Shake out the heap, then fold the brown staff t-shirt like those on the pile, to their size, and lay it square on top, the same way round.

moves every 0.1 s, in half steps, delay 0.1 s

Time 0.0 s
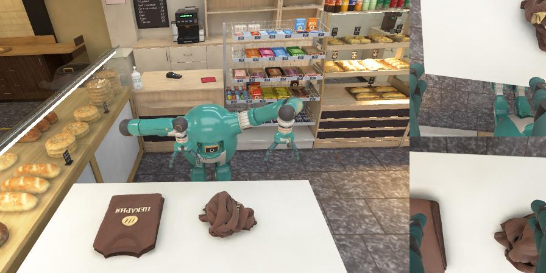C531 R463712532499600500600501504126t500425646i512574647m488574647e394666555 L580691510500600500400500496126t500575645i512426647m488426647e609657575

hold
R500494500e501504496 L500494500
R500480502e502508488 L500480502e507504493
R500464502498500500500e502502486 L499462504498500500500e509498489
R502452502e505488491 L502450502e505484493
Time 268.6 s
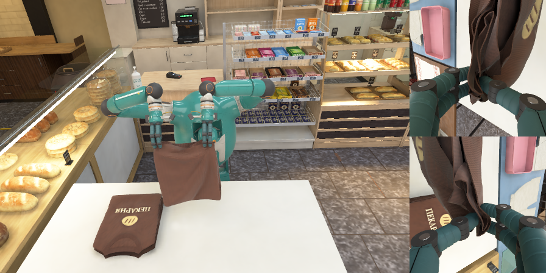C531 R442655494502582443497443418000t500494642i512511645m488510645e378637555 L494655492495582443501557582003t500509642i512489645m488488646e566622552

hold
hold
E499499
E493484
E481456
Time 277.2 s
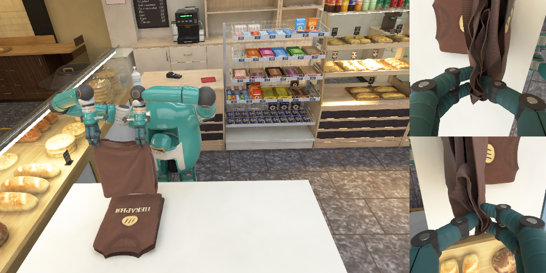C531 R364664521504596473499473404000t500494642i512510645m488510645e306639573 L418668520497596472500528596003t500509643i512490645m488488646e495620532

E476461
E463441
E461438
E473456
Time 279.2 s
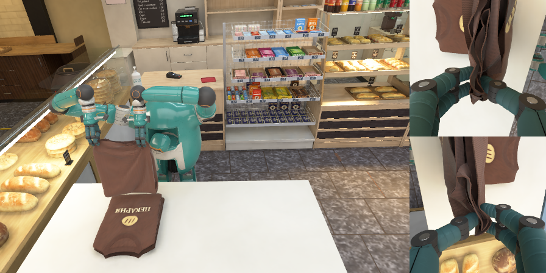C531 R364664521504596473499473404000t500494642i512510645m488510645e306639573 L418668520497596472500528596003t500509643i512490645m488488646e495620532

hold
hold
hold
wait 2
R499512503 L500514504503500501500
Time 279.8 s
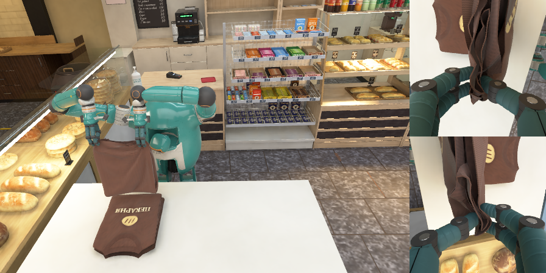C531 R364664521504596473499473404000t500494642i512510645m488510645e306639573 L418668520497596472500528596003t500509643i512490645m488488646e495620532

R500526507503500501500 L501526506
R500532507 L501530506503500501500
R500530507503500501500 L500530507503500501500
R500530507504500500500 L500530507504502500500
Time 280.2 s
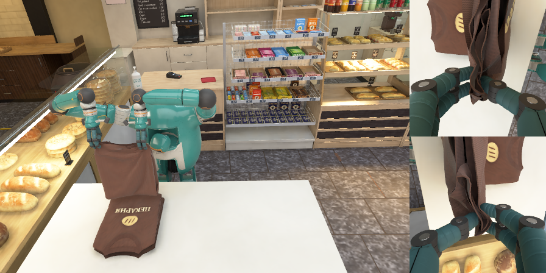C531 R365670522503597474499474403000t500494642i512510645m488510645e304641575 L419674522496597474500526597002t500509643i512490645m488488646e496622530

R500528507 L500528507
R500516504 L500518504
hold
R500500500
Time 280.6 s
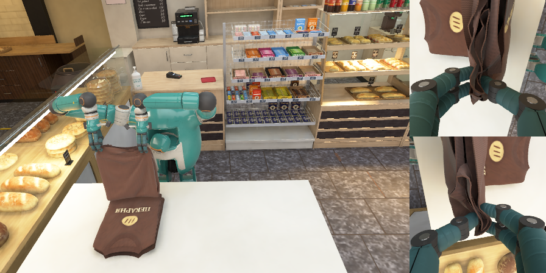C531 R365674523504597475499476403000t500494642i512510645m488510645e304642576 L419678523496597476501524597002t500509643i512490645m488488646e496624529

hold
hold
hold
hold
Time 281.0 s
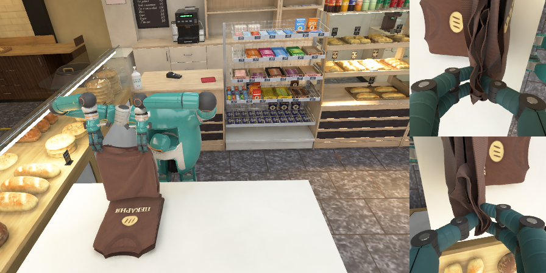C531 R365674523504597476499476403000t500494642i512510645m488510645e304642576 L419678523496597476501524597002t500509643i512490645m488488646e496624529

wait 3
R500516504 L500516504
R500534507 L500534507
R498540508 L499542510
R498540504 L499540506
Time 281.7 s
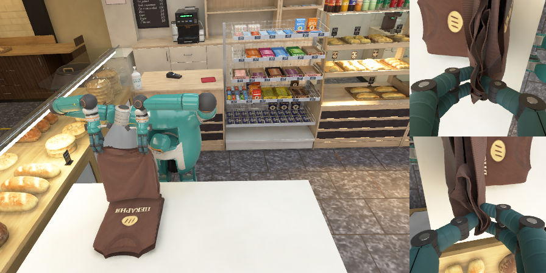C531 R365679524503597476499476403000t500494642i512510645m488510645e302643578 L419683523496597476501524597002t500509643i512490645m488488646e495626528

R499542484 L499542484e499516491
R502544461503500501500 L500542462502498499500
R501544448e508508464 L501542452
R500544446503498501500 L502544450503500501500
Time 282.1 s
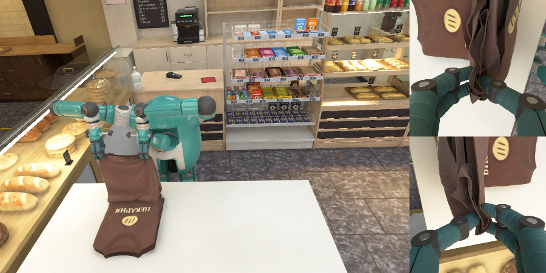C531 R365688519503597477499477403000t500494642i512510645m488510645e303645574 L418692519497597476500524597002t500509643i512490645m488488646e495631525

R500542451 L502544450503500501500
R500542451 L501538452
R500544451500500500500 L501542452
R500544451502500499500 L501544452502498499500
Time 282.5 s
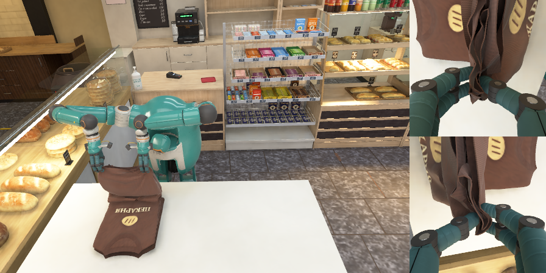C531 R365698508503597478500478402000t500494642i512510645m488510645e305649566 L419701508497598478500522598002t500509643i512490645m488488646e496638521

R502546450 L503544451
R501542452501498502500 L502540454
R501524471 L502524473501500502500
R499508491
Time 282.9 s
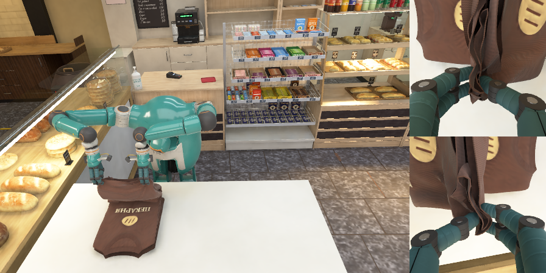C531 R365707498503598480501480402000t500494642i512510645m488510645e307653559 L419710498497598479499521598002t500509643i512490645m488488646e495645519

hold
L498500501
hold
R500500500
